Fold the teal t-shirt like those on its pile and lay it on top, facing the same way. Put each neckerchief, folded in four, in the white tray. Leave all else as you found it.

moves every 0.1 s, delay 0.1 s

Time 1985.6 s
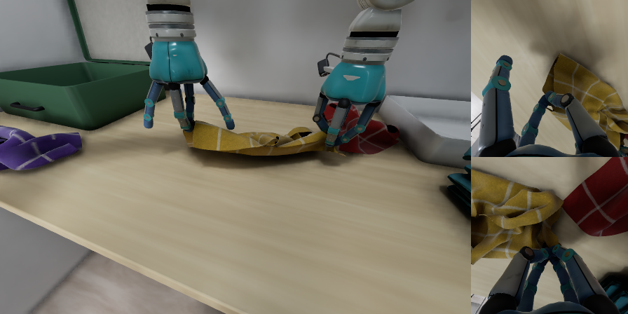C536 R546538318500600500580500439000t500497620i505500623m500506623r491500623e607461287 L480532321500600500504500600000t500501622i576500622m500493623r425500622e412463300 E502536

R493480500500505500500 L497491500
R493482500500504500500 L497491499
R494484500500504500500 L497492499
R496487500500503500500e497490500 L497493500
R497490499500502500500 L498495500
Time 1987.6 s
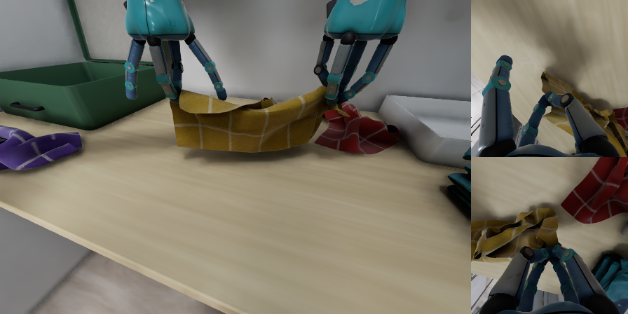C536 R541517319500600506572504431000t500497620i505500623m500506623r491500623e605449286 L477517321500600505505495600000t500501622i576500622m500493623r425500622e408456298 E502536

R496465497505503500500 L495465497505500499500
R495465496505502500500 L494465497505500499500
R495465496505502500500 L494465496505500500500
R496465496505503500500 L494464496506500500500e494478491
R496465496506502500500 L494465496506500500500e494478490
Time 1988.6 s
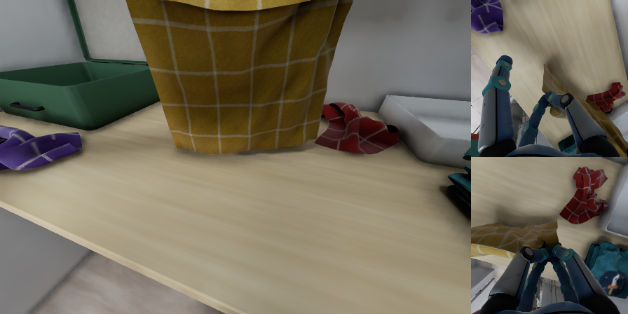C536 R535480316501597526568518429000t500497620i505500623m500506623r491500623e604430278 L470480319501597526504474596000t500500622i576500622m500492623r425500622e400435288 E502536

R494469493505500500500 L493468493505500500500m500537464
R495472494504500500500 L494473494505500500500
R496478495504500500500 L496479495503500500500
R497484495 L497484495502500500500
R499492497501500500500 L498491497
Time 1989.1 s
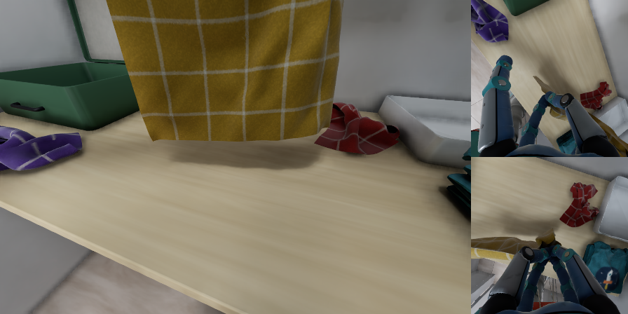C536 R533466313502594534568524431000t500497620i505500623m500506623r491500623e602422274 L467466316501594533504467594000t500500622i576500622m500492624r425500622e396428283 E502536

hold
hold
hold
hold
R500498499 E500493
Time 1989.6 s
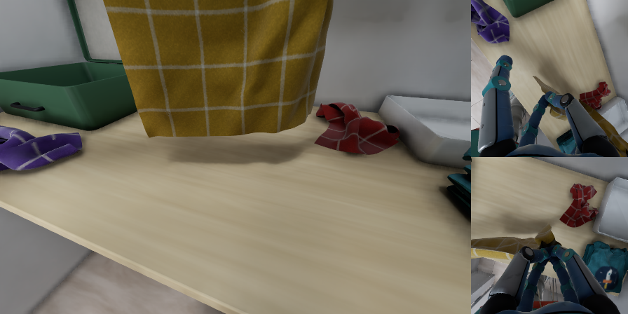C536 R533465313502594534568524431000t500497620i505500623m500506623r491500623e601421274 L467465316501594534504466594000t500500622i576500622m500492624r425500622e396427282 E502536

E500471
E500442
E500419
E500417
E500437
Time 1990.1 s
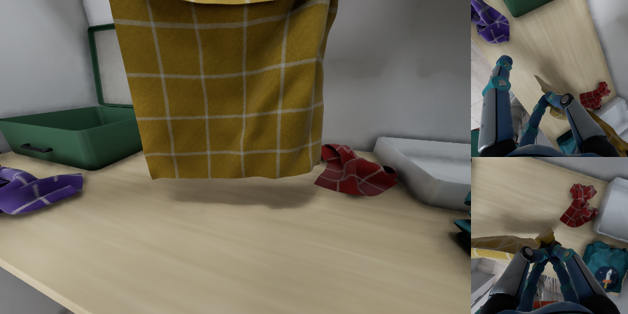C522 R533471311502594534568524431000t500497620i505500623m500506623r491500623e601427273 L466471314501594534504466594000t500500622i576500622m500492624r425500622e396433281 E502522

hold
hold
hold
hold
hold
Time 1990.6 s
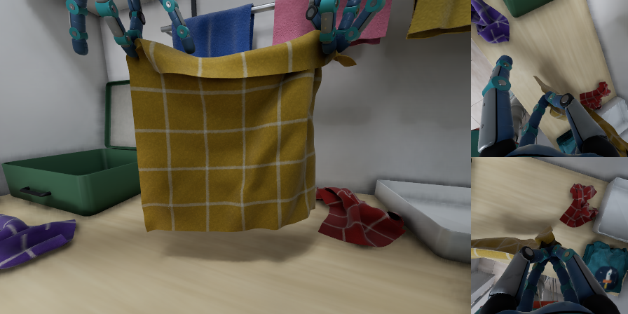C512 R533475311502594534568524431000t500497620i505500623m500506623r491500623e601431273 L466475314501594534504466594000t500500622i576500622m500492624r425500622e396437280 E502512

hold
hold
hold
hold
hold
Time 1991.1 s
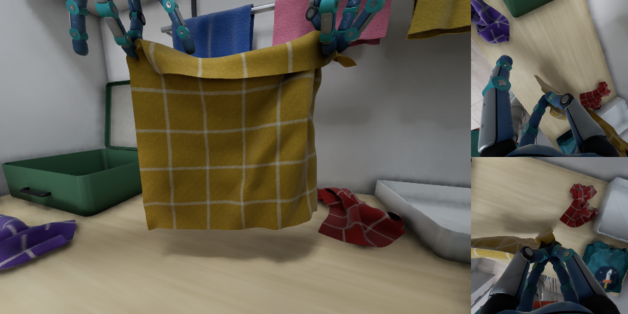C512 R533475311502594534568524431000t500497620i505500623m500506623r491500623e601431273 L466475314501594534504466594000t500500622i576500622m500492624r425500622e396437280 E502512

hold
hold
hold
hold
hold
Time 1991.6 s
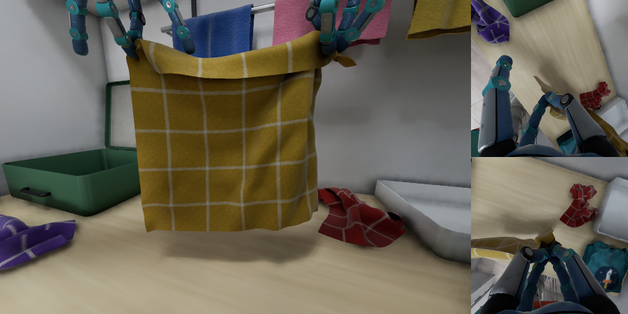C512 R533475311502594534568524431000t500497620i505500623m500506623r491500623e601431273 L466475314501594534504466594000t500500622i576500622m500492624r425500622e396437280 E502512

hold
hold
hold
hold
hold
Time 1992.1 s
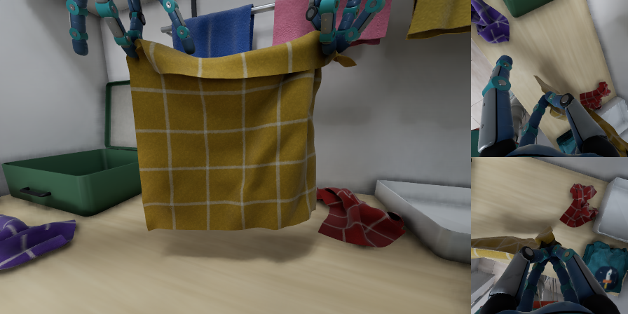C512 R533475311502594534568524431000t500497620i505500623m500506623r491500623e601431273 L466475314501594534504466594000t500500622i576500622m500492624r425500622e396437280 E502512

hold
R501499495500503501500 L501499495
R504500491499506502500 L503500491499500500500
R506502488497508502500 L505502488497500500500
R507505486496510503500 L507505486496500500500
R508509485495513504500 L507509485495500500500
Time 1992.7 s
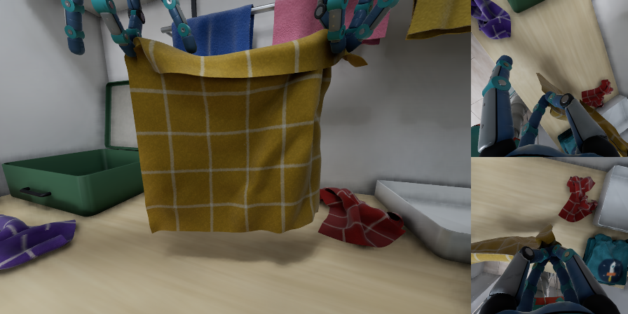C512 R534476307502595531560524424000t500497620i505500623m500506623r491500623e603431272 L468476310501595531504469595000t500500622i576500622m500492623r425500622e397437281 E502512

R508512484495515504500 L506512485495500500500
R506514486495515504500 L505514486495499500500
R505517488495514505500 L504517488495500500500
R504522490495513504500e506505499 L503521490495500500500
R503525492496512503500 L503523492496500500500
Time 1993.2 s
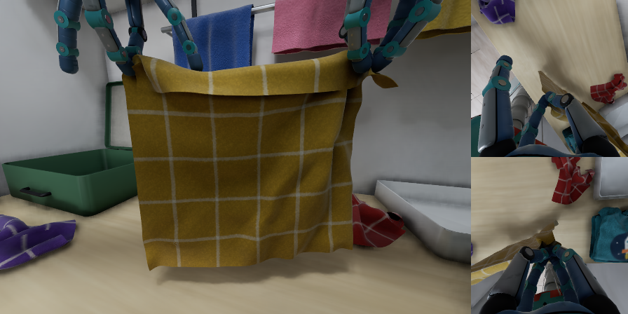C512 R538485300501598522536520409000t500497620i505500623m500506623r490500623e607433270 L471484303501598522504478597000t500500622i576500622m500492623r425500622e399439283 E502512

R500522495497510502500i463500463 L500522495497500500500
R497518501498508502500r537500466 L496518500498500500500
R489513511 L489512510e490507498
R482508519 L481508520499500500500e485507495
R479506525 L478506525
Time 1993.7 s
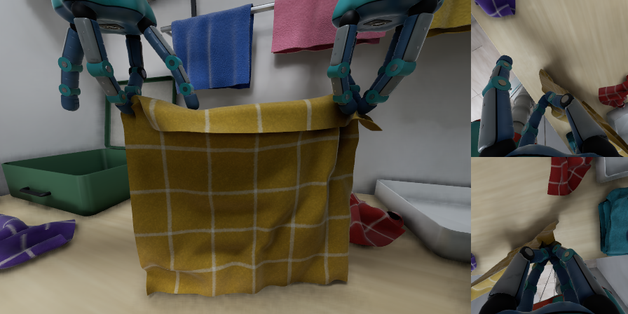C512 R535495302501598518522517404000t500496620i505500623m500506623r490500623e606436273 L468494304501598518504482598000t500500622i576500622m500492623r425500622e396444285 E502512

R480506527 L480506527
R486508526 L486508526
R491509523 L491509523
R494510523 L494511523
R496511524 L495512524
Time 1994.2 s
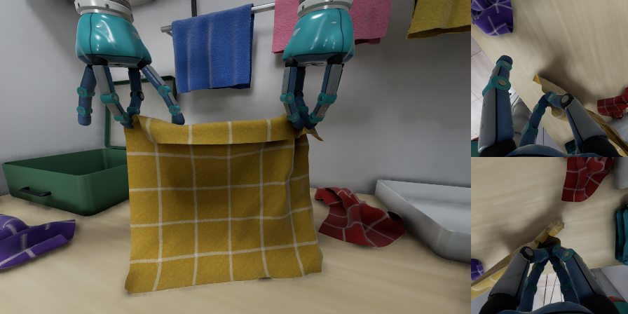C512 R527500316501598517522517404000t500497620i505500624m500506623r490500623e595440281 L460499318501599517504483598000t500500622i576500622m500492623r425500622e391449284 E502512

R498513524 L497514524
R499514524 L499515524
R501514523 L501514523
R503513521 L502513520
R503510516 L503511516
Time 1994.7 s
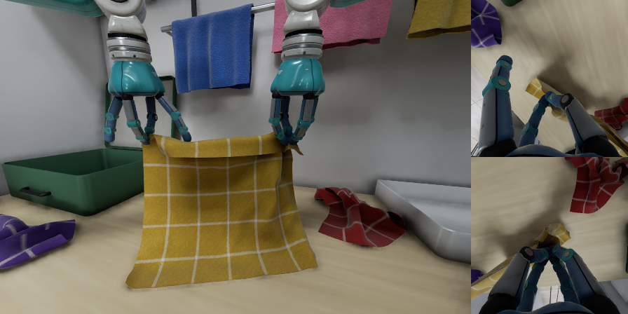C512 R527508329501598517523517404000t500497620i505500624m500506623r490500623e591447286 L459508332501599517504483598000t500500622i576500622m500493623r425500622e394455288 E502512

R503506511 L503507511
R502502505 L501502505
L500500500501500500500
L500499499
hold
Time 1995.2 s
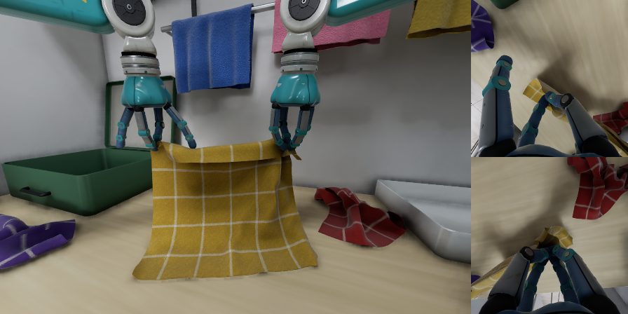C512 R528511334501598518523517404000t500497620i505500624m500506623r490500623e589450288 L460511336501598518504482598000t500500622i576500622m500492623r425500622e397458290 E502512

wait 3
R499498499
L500498499
hold
hold
E500501
E500515
E500538
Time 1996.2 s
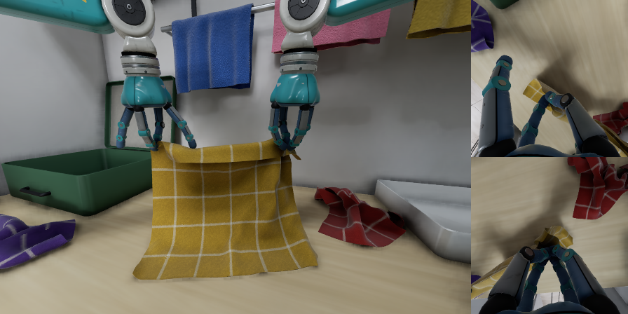C512 R527511334501598518522517404000t500497620i505500624m500506623r490500623e589450288 L460511336501598518504482598000t500500622i576500622m500492623r425500622e397458290 E502512

E500559
E500561
E500543
hold
hold
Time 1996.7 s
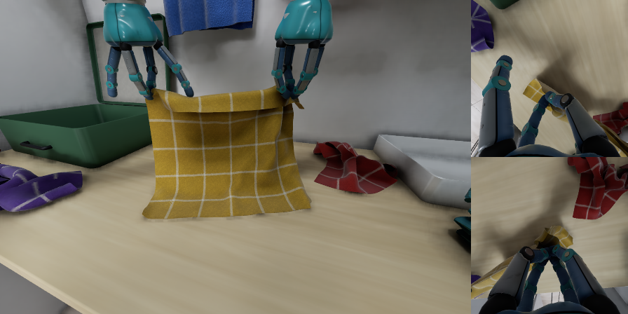C526 R528505334501598518522517404000t500497620i505500624m500506623r490500623e589444288 L460505337501598518504482598000t500500622i576500622m500492623r425500622e397452291 E502526

hold
hold
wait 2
R500501503 L500501502
R500505508 L499505505
R499509513501499499500 L498510509
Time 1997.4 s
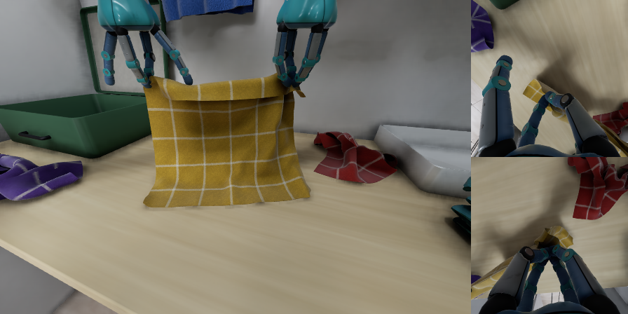C528 R528505335501598518522517404000t500497620i505500624m500506623r490500623e589444289 L460505338501598518504482598000t500500622i576500622m500492623r425500622e397451291 E502528

R499511516 L498513512
R498514519501499500500 L498515514
R499516521502498500500 L498517515
R499518521 L498519515
R498518521501498500500 L498519514
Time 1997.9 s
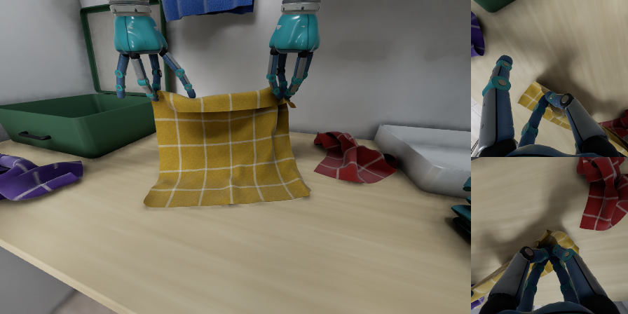C528 R527512345501598519525519405000t500497620i505500623m500506623r490500623e584450291 L460513345501598517504483598000t500500622i576500622m500492623r425500622e400456293 E502528

R498518521501497499500 L498519514
R499519520502497499500 L498520514500499500500
R499520521501495499500 L499521515
R499521521500493499500 L499521515500498500500
R498520516500493499500 L498520511
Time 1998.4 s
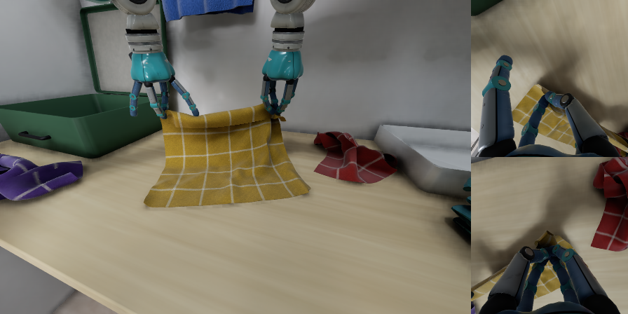C528 R526524357501598521531519407000t500497620i505500623m500506623r490500623e576460295 L459525353501599517503483598000t500500622i576500622m500493623r425500622e404464296 E502528

R499519508500492498500 L499520504500498500500
R501518494498490498500 L501518493500497500500
R502518482497489498500 L502517484499497499500
R502514475496489498500 L501513478498498499500
R502511471496489498500 L502509474497498500500e492499497
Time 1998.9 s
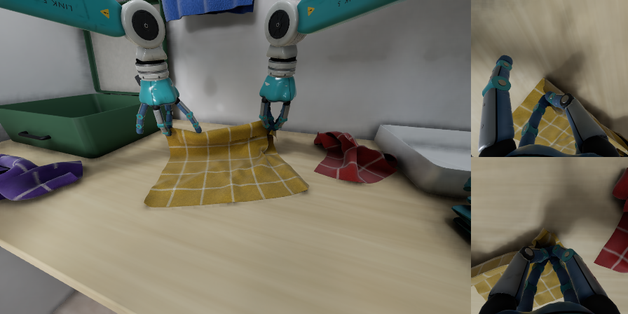C528 R526535358501598518547515413000t500496620i505500624m500506623r490500623e573467295 L459536353501599516498484599000t500500622i576500622m500492623r425500622e405470297 E502528

R502507470496490499500 L502506473497498500500
R503504470497490499500 L503503473497498500500
R503503470497490499500 L502503472497498500500
R502502470496491499500 L502501473497498500500
R502503471495492499500 L502502473496498500500
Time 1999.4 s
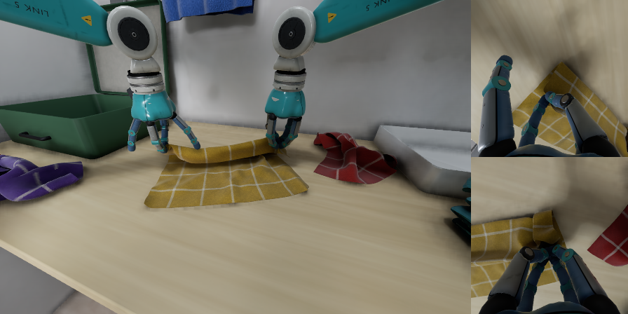C528 R527540342501599511564508423000t500496620i505500624m500506623r490500623e583466294 L460541339500599511495489599000t500500622i576500622m500493623r425500622e400470295 E502528

R502503471495492500500e510496498 L502502474495498500500
R502503473495493500500 L502502476495499500500
R502502476496494500500 L502502479495499500500
R502501481497495500500 L502502484496499500500m500537465
R501500487497497500500 L501501488497500500500
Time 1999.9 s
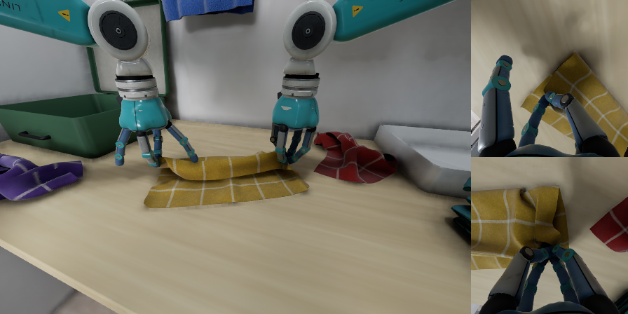C528 R528542327500600503574502433000t500496620i505500624m500506623r490500623e588464293 L461542326500600503492497600000t500500622i576500622m500493623r425500622e398470294 E502528

R500500493498498500500
hold
L500498499
hold
hold
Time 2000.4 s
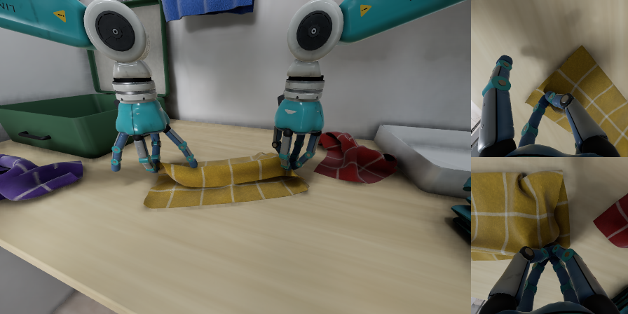C528 R529543324500600500576500435000t500496620i505500624m500506623r490500623e590464293 L461543323500600500492500600000t500500622i576500622m500493623r425500622e397470293 E502528

E500506
E500521
R500498499 E500533
E500532
hold
hold
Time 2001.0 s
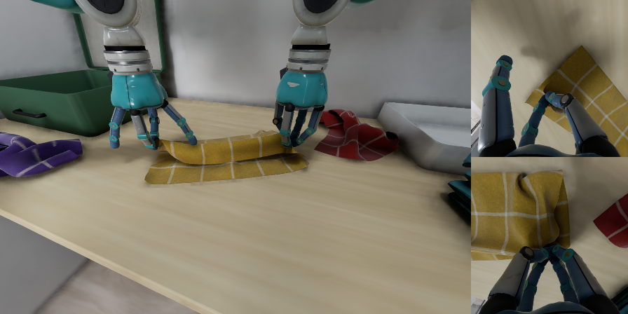C535 R529540325500600500576500435000t500496620i505500624m500506623r490500623e590462293 L461540324500600500492500600000t500500622i576500622m500493623r425500622e397468294 E502535

hold
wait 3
R500498500
R499496503 L500498500500499500500
R498493506501499500500 L500496501
R497489511503498500500 L499494503500498500500
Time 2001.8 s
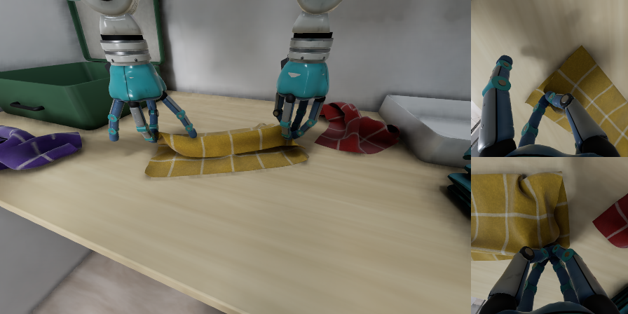C536 R529539326500600500576500435000t500496620i505500624m500506623r490500623e589461294 L461540324500600500492500600000t500500622i576500622m500493623r425500622e397467295 E502536

R496487515504498500500 L499493504
R495486519504498499500 L498493505500498500500
R495487521504498499500 L498493506500497500500
R495490523504498500500 L498493507
R496493524504498500500 L499494508500498500500
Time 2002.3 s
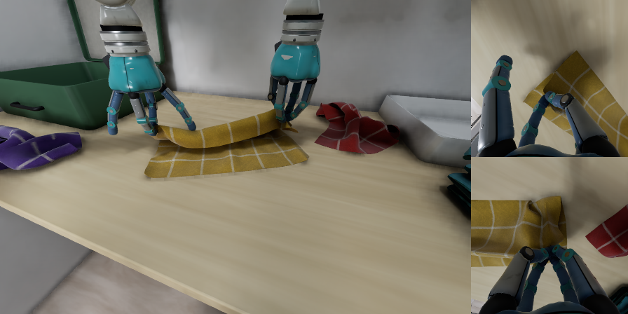C536 R527533335501600507578503438000t500496620i505500624m500506623r490500623e585459294 L460537327500600500488500599000t500500622i576500622m500493623r425500622e398466295 E502536

R496494527503498500500 L498494511
R495495530502498500500 L498494512500498500500
R495497531502499500500 L498494513
R496497529503499500500 L498495513
R497497522503498500500 L498496510500499499500
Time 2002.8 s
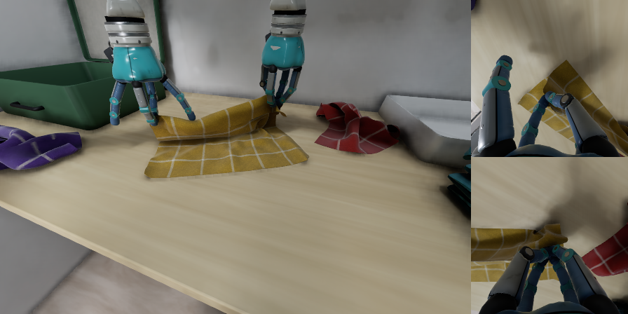C536 R524531351501599511580506441000t500496620i505500624m500506623r490500623e575462296 L459534333500600500485500599000t500500622i576500622m500493623r425500622e399465296 E502536

R498498514 L499497506500498499500
R500500502496499499500 L499498501496499499500
R502502490491500499500 L500500497491500499500
R503505480488500499500 L501502494488500498500
R505507473487500499500 L502503491487500498500
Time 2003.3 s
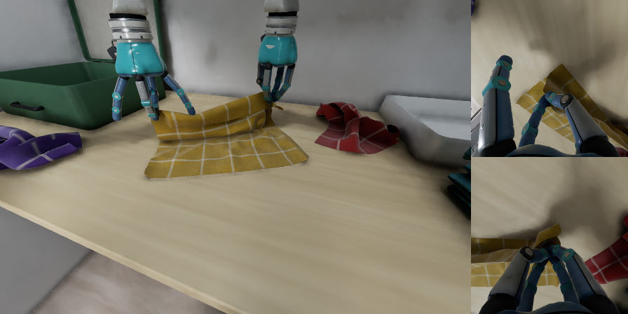C536 R524532356501600507582503442000t500496620i505500624m500506623r490500623e568465296 L459534336501600493484507598000t500500622i576500622m500493623r425500622e401466296 E502536

R506507471486500499500 L502503489487500498500
R506506472486500499500 L502504489487499498500
R505506473485500498500 L501505488487499497500
R504506475485500497500 L502504487487500497500
R503505478486500497500 L502504486488500498500
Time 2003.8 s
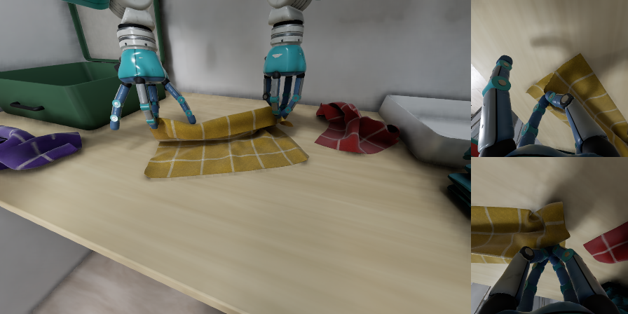C536 R527536341504598480581485444000t500496620i505500624m500506623r490500623e570468296 L460536330506595469484532593000t500501623i576500622m500493623r425500622e405471298 E502536

R504505481487500498500 L502504486489500498500
R503504485490500498500 L502503489491500498500
R501502489493500499500 L501502492493500499500
R501500494496500499500 L501500495
hold
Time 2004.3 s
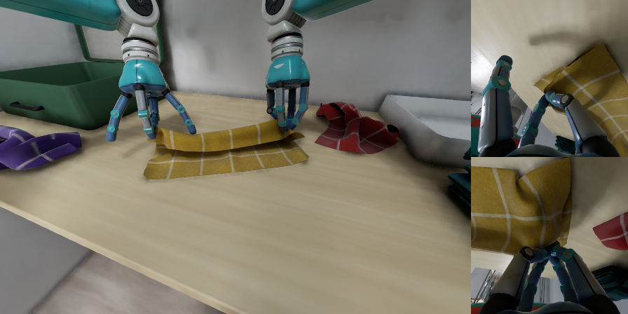C536 R528539331507591460580471448000t500496620i505500624m500506623r490500623e567473296 L461539324508587451485549586000t500501623i576500622m500493623r425500622e407476298 E502536

hold
L500499499
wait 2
Rt500518486i467500469m500468471r533500472 Lt500478481i502500499m500533471r498500499
Rt500501496i487500487m500488488r514500488 Lt500497493i510500495m500513488r490500495
Rt500481502i515500498m500515499r489500498 Lt500520501i515500491m500486499r483500490
Rt500476503i525500500m500525501r479500500 Lt500527501i513500491m500476501r485500490
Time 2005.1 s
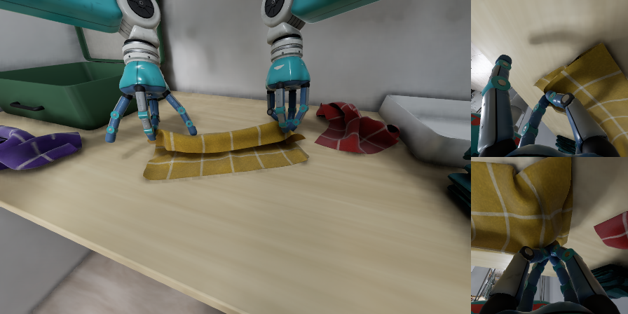C536 R528539331508591459580470449000t500496620i506500623m500506623r490500623e566473296 L461539323508587451485550585000t500502622i579500621m500494622r422500621e408476298 E502536

Rt500474504m500528502r477500501 Lt500528501m500473502r488500491
Rm500517502r485500502 Lt500515500i506500496m500483502
Rt500495500m500506500r494500500 Lt500505500i505500496m500493501r494500495
Lm500499500r497500497
Rr501500500 Lt500499500i505500495r499500499
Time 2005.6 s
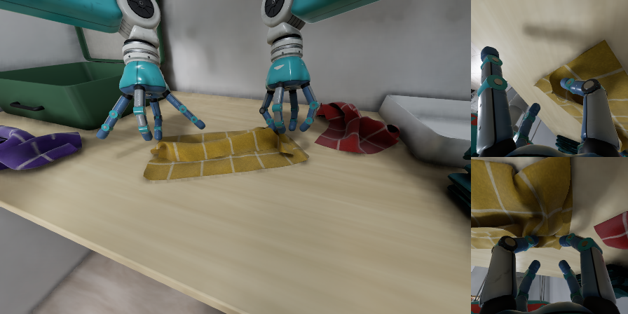C536 R528539331508591459580470449049t500469623i529500623m500531623r469500623e566473296 L461539323508587451485550585049t500532623i591500613m500469623r405500610e408476298 E502536

Lr499500499
hold
hold
Li501500500
R500497499 L500497499501500500500
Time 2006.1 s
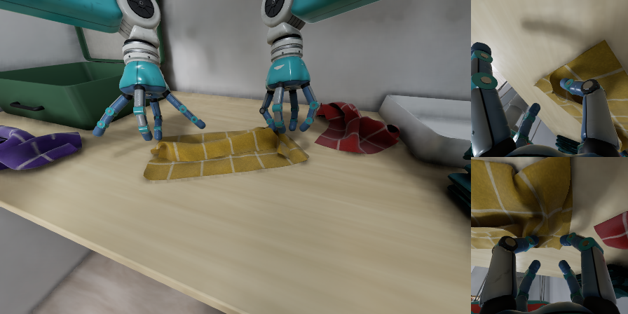C536 R528539331508591459580470449049t500469623i530500623m500531623r470500623e566473296 L461539323508587451485550585048t500531623i596500608m500469623r405500610e408476298 E502536

R501491499503500501500 L499493500503500500500
R501485500506500501500t500494500i506500499m500506500r494500500 L499488500506500501500
R502480501508500501500 L498483500509500502500
R502476501510499502500i505500500 L497479500512500502500
R503475502512496503500m500502500 L496476499514500502500
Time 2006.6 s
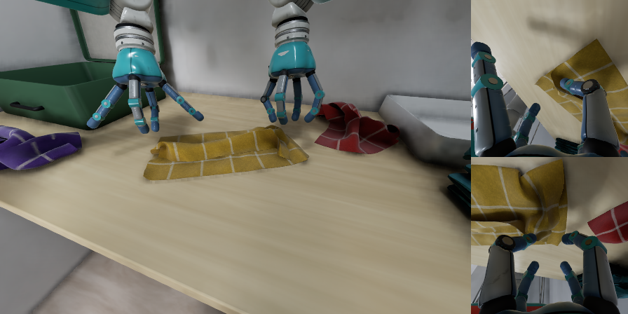C536 R529532332506594468581476446058t500464623i535500623m500536623r465500623e572468296 L460534324507592460484540590048t500531623i596500609m500469623r405500609e404472297 E502536

R504475502512492504500 L496476497515500503500e484475493
R504478503512491504500i501500500 L495476496515500503500
R504480504512491503500 L495477494515500503500
R504484504511492503500 L495480493514500502500
R504487503509493503500 L495483493512500502500
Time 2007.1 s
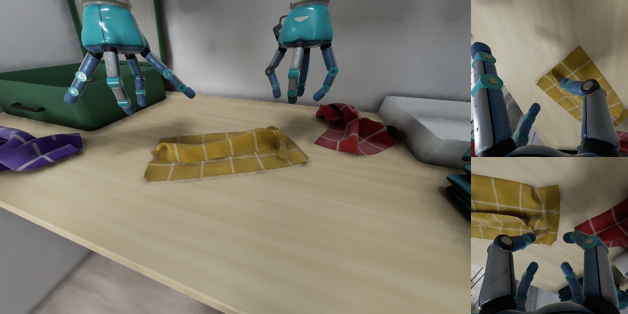C536 R531522334503600491589493455060t500463623i537500623m500537623r464500623e584458294 L458522323502599488483512598048t500531623i596500609m500469623r405500609e395460293 E502536

R503491502507494502500 L496487494509500502500
R502494502505496501500 L498491495506500501500
L499495497
hold
hold
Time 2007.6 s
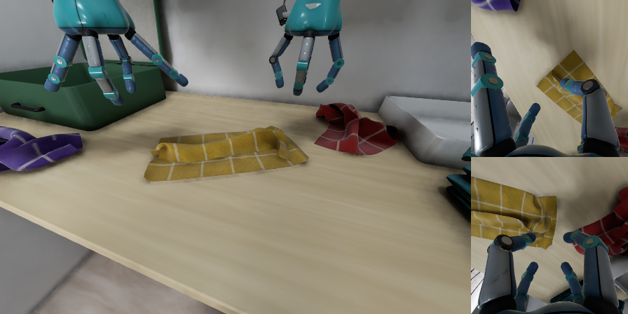C536 R532519336501600500592499462060t500463623i537500623m500537623r464500623e590455293 L456518321500600500483500599048t500531623i596500609m500469623r405500609e391455290 E502536

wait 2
Rt500499501i501500500r498500501
Rt500493502i509500501m500507502r488500502
Rt500483503i528500502m500520503r472500502
Rt500474501i550500491m500530501r451500490
Rt500472498i548500485m500529498r459500488
Rt500480497r469500485
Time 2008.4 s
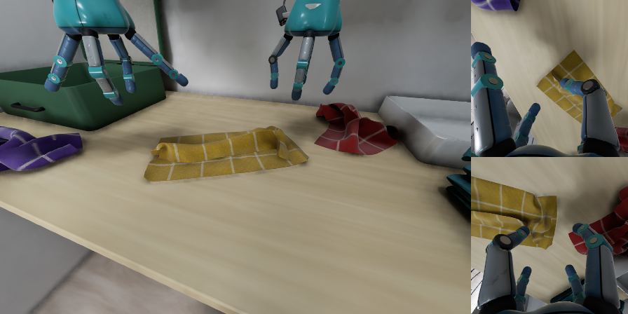C536 R532519336501600500592499462094t500446626i564500625m500554626r436500625e589455293 L456518321500600500483500599048t500531623i596500609m500469623r405500609e391455290 E502536

Ri515500489
Rr491500493
Rt500499500
Rt500507500m500494500
R497499499500499501500t500513500m500488500 L499498499
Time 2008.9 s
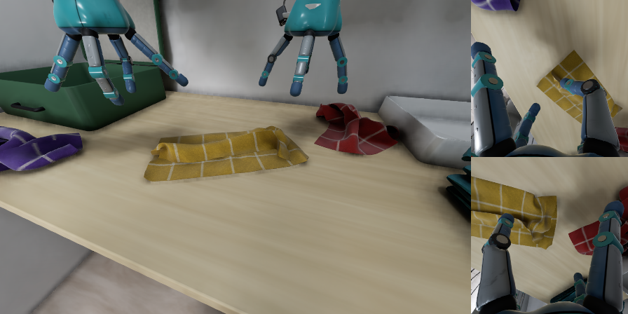C536 R532519336501600500592499462126t500426623i594500611m500573623r405500609e589455293 L456518321500600500483500599048t500531623i596500609m500469623r405500609e391455290 E502536

R494499499500498501500t500512500 L497497499
R490499499500497500500t500510499m500490499 L496496498
R488499498500496499500t500507500m500490500 L496496498500501500500
R487499498501496500500t500505500m500489500 L495496498
R486500499501495500500t500505500m500490500 L495495498
